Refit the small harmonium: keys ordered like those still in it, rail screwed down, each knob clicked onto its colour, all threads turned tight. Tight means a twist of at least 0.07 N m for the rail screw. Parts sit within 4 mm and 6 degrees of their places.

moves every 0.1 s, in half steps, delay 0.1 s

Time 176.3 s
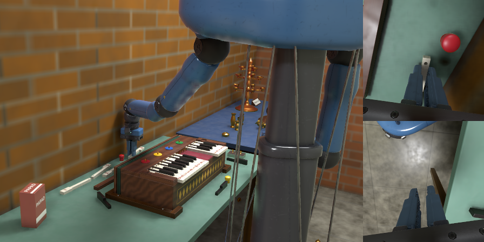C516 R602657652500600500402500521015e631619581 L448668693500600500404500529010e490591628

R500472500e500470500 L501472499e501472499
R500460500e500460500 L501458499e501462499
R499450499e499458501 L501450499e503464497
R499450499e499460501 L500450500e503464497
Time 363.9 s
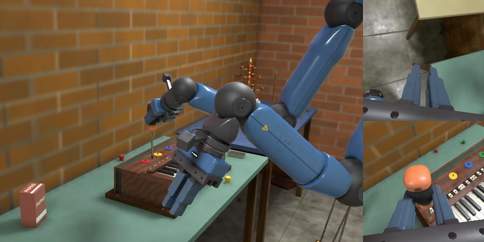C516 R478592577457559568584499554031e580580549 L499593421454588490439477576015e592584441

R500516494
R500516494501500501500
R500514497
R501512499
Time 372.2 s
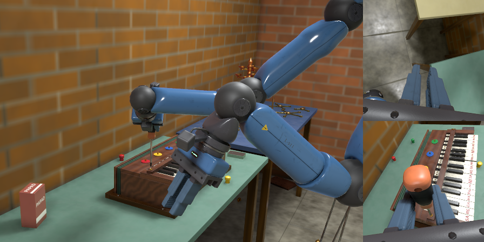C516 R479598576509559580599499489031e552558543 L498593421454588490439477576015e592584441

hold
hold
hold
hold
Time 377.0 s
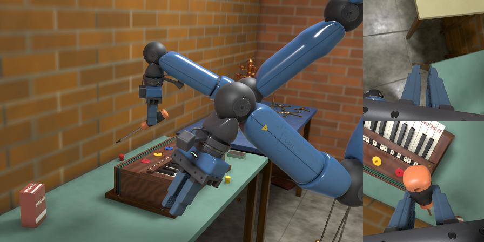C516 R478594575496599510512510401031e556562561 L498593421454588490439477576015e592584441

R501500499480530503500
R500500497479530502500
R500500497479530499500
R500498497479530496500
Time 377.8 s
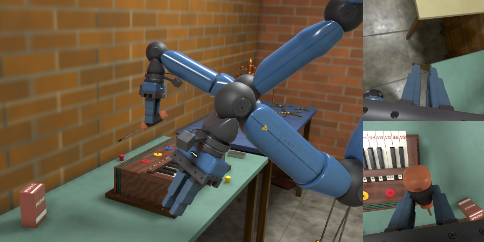C516 R478594574495598480465480409031e556561569 L498593421454588490439477576015e592584441

R501498499479528490500
R501498499479528490500
R501498499480528489500
R500498497479528488500
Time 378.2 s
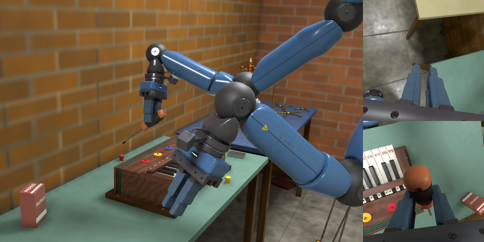C516 R478594574496594465443470423031e555560573 L498593421454588490439477576015e592584441

R500498497480528486500
R501496499481528485500
R501496499481526485500
R501498499480526483500
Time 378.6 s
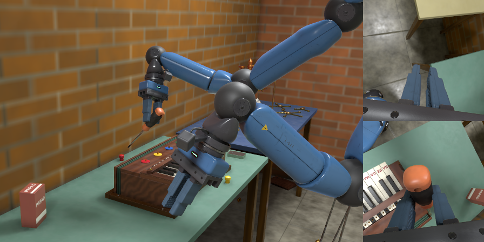C516 R478593573498588452425467443031e554558576 L498593421454588490439477576015e592584441

R501496499480526483500
R500496500480526483500
R500496500480524480500
R500496497481524479500
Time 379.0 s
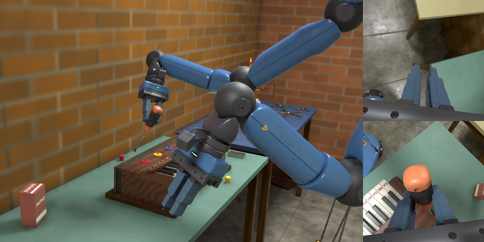C516 R478593573498579439411471464031e554556580 L498593421454588490439477576015e592584441

R501496499481524479500
R500496500481522479500
R500496500480522478500
R501498499481520476500
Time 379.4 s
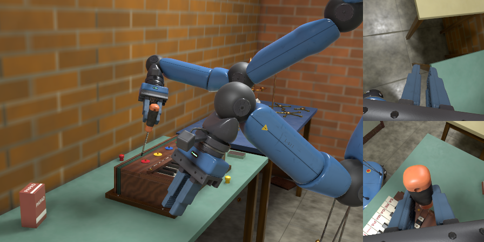C516 R478592573499570428403483485031e553553583 L498593421454588490439477576015e592584441

R500498500483518478500
R500500500487514482500
R500500500490510487500
R501500499496506493500
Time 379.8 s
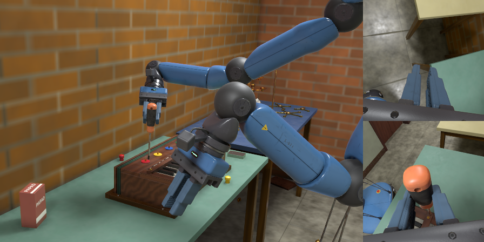C516 R478592573500560420400497498031e551549586 L498593422454588490439477576015e592584441

hold
R503500500500500500500
hold
hold
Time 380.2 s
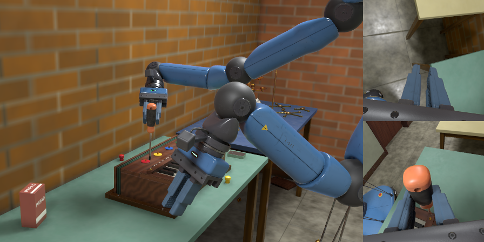C516 R478592573499559420400499500031e551549587 L499593421454588490439477576015e592584441

R500498500
R499498501
hold
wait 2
R500498500503496506500
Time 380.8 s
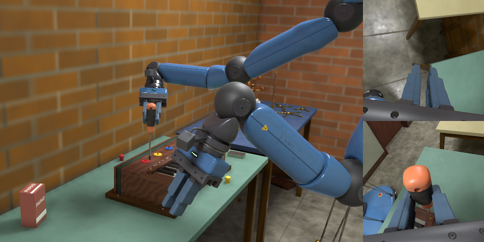C516 R478592573499559420400499500031e551549587 L498593421454588490439477576015e592584441

R500496500506494514500
R500498500509490523500
R501500499512486525500
R501500499513484527500
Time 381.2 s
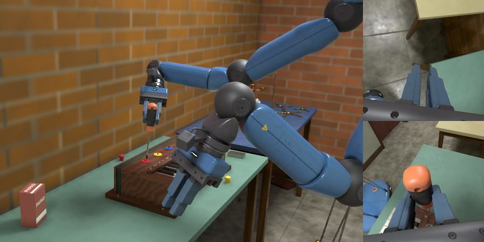C516 R478592573497562422400492497031e553552586 L498593422454588490439477576015e592584441

R500500500513482530500
R500502500515482528500
R499502501516482527500
R500502500516480527500
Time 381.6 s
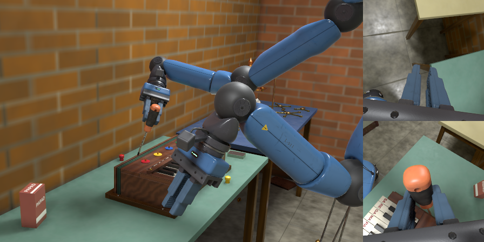C516 R478593573492570429407470480031e556557583 L498593421454588490439477576015e592584441

R500500500516480527500
R501500501516480527500
R500500503517480525500
R500502500519480524500
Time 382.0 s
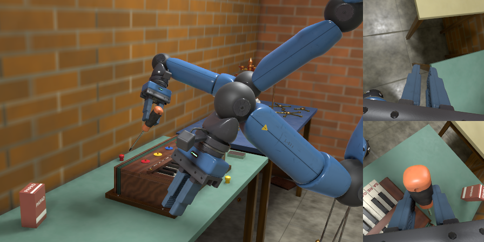C516 R478593573487576437419455462031e558561580 L498593421454588490439477576015e592584441

R500500500519478524500
R499500501517478522500
R499500501517478522500
R501500501519478521500
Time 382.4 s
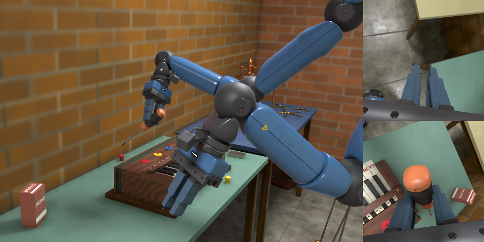C516 R478593573483582446436449443031e561564578 L498593421454588490439477576015e592584441

R501502501520476520500
R500500500520476520500
R499500501520476520500
R500500503521476518500
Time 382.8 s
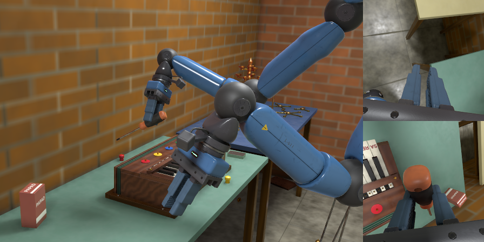C516 R477594574478587455456450425031e563566575 L499593421454588490439477576015e592584441

R501500501521476518500
R500500500520476517500
R501500501521474515500
R500498503523474514500
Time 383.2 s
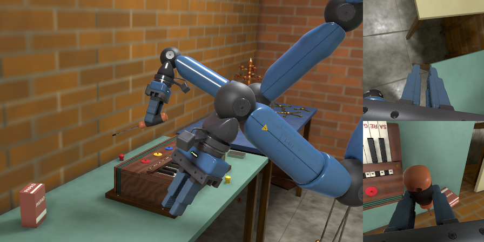C516 R477594574474590465478459411031e565569572 L498593421454588490439477576015e592584441

R499500501523476514500
R500500500523476514500
R501500501524474512500
R500498503523474511500
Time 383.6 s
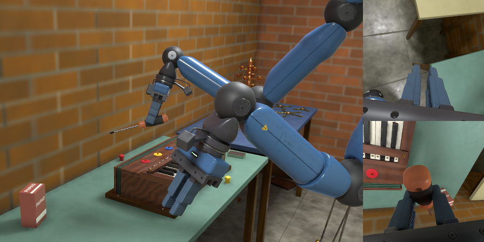C516 R477594574470592476500475403031e566571570 L498593421454588490439477576015e592584441

R500498503523474511500
R501500501524474510500
R501500501523476508500
R500498500514486505500
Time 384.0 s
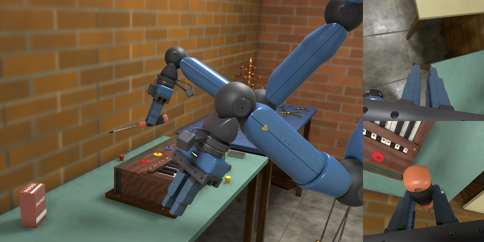C516 R477594575466593487522494403031e568573567 L498593421454588490439477576015e592584441

R500498500504496501500
hold
hold
hold
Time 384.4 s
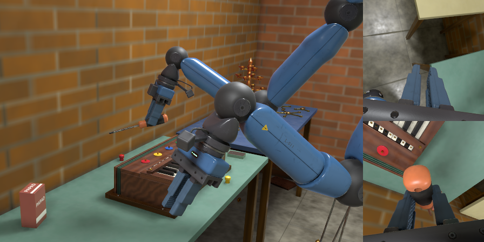C516 R477594575465593490528501404031e569573566 L499593421454588490439477576015e592584441

R501498501511488503500
R501498501521478507500
R500500500524474507500
R500500500526474505500
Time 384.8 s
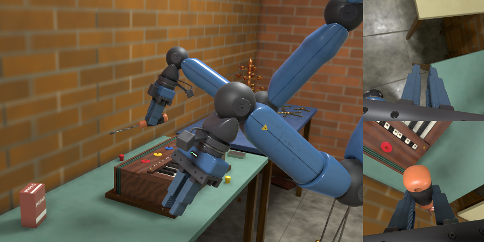C516 R477594575464593495536509407031e570574565 L498593422454588490439477576015e592584441

R500498503527474504500
R501498501525474502500
R501498501527474501500
R500498503527476501500
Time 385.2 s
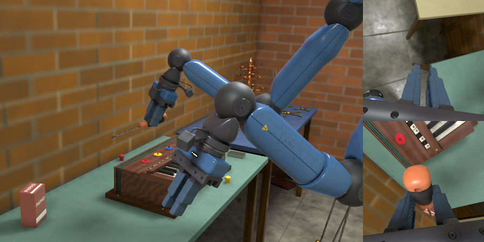C516 R477594576461592505554527420031e571575562 L498593421454588490439477576015e592584441

R501498501527476501500
R501498501527474501500
R500498500527474498500
R501498501527476498500
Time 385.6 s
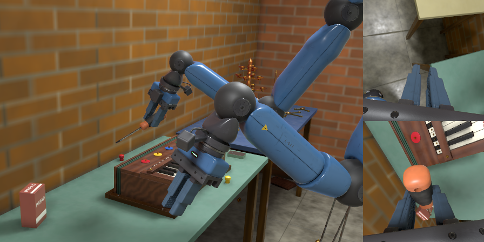C516 R477594576459590516566541437031e573576560 L498593421454588490439477576015e592584441

R501498501528476497500
R501496501527476495500
R500496503527478495500
R501498501528478494500
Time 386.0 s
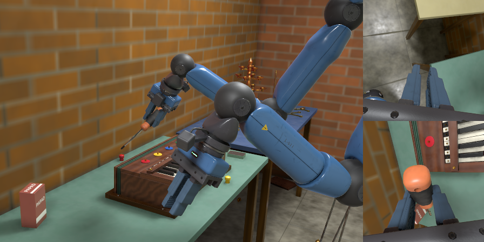C516 R477594576457587526577550461031e575577557 L498593421454588490439477576015e592584441

R501498501527478493500
R501498501527478493500
R501498501528478491500
R501498501528478491500
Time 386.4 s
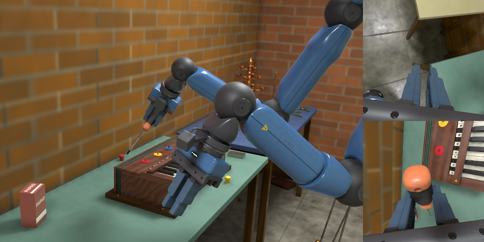C516 R477593577456582538585551489031e576578555 L498593421454588490439477576015e592584441

R501496501528478491500
R501496501528480488500
R501496501528480488500
R500496500528480488500
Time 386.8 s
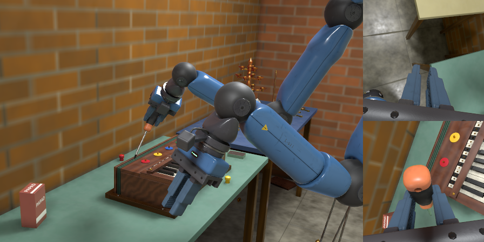C516 R478593577456576548589543514031e578579553 L499593421454588490439477576015e592584441

R501498501528482485500
R503498503528482485500
R501496501528482485500
R503496500528484485500
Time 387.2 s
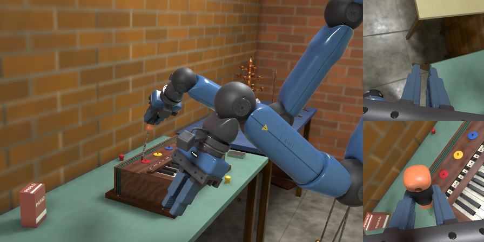C516 R478593578456569557589528536031e579579551 L498593421454588490439477576015e592584441

R503496500527484484500
R501498501527484484500
R500500500521488487500
R500502500515492490500
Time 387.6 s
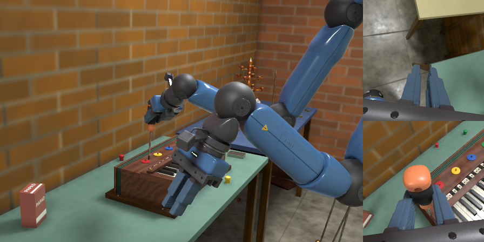C516 R478592578456562565586507551031e580580550 L499593421454588490439477576015e592584441

hold
hold
hold
R504506493
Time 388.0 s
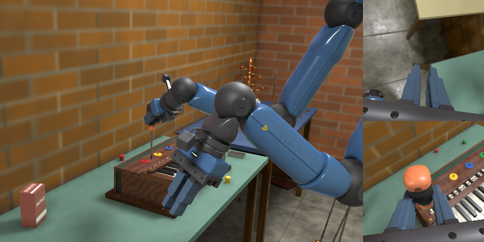C516 R478592578456559568584500554031e580580549 L498593421454588490439477576015e592584441

R504516487501500501500
R501516490
R501514496
R501512499
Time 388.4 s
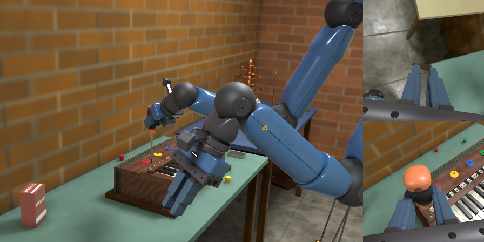C516 R478595576456558568584500554031e581580549 L499593421454588490439477576015e592584441

R500508500
R501508501
R501508501
hold
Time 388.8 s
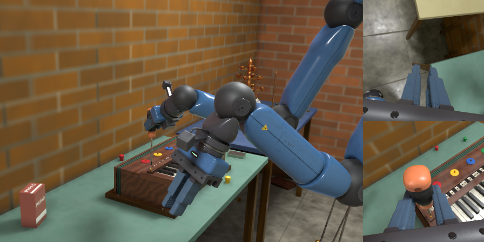C516 R478598576456559568584500554031e581581549 L498593421454588490439477576015e592584441

hold
hold
R500500500500514500500
R500500500500528500500
R500498500500534500500
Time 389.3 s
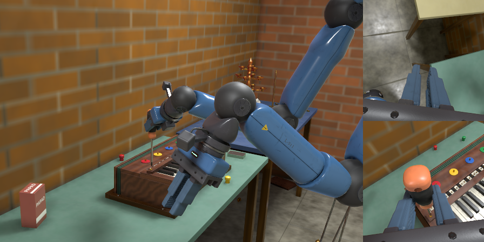C516 R479598576459559570586500551031e580580548 L499592422454588490439477576015e592584441

R501500499499534499500
R501500499499532499500
R501498501500532500500
R501498501500534500500
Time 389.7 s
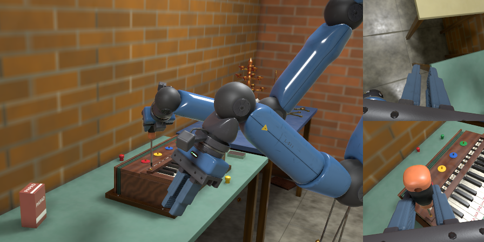C516 R479598576479559578596499527031e569573545 L498593421454588490439477576015e592584441

R503498500500534500500
R503498500500532500500
R500500500499532501500
R500500500499532501500
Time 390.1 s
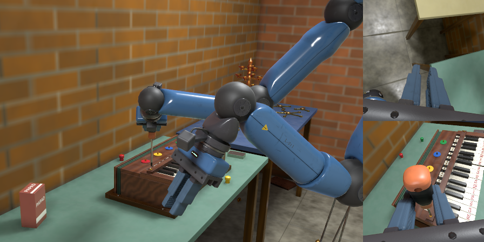C516 R479598576499559581600499501031e558564543 L499593421454588490439477576015e592584441

R501498499500530500500
R501498499500518500500
hold
hold
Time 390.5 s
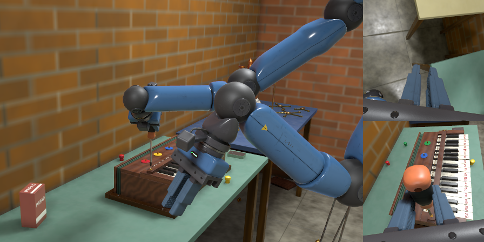C516 R479598576516558580598500481031e548553543 L498593421454588490439477576015e592584441

hold
R500496500500484500500
R500492500500472500500
R503486500500480500500
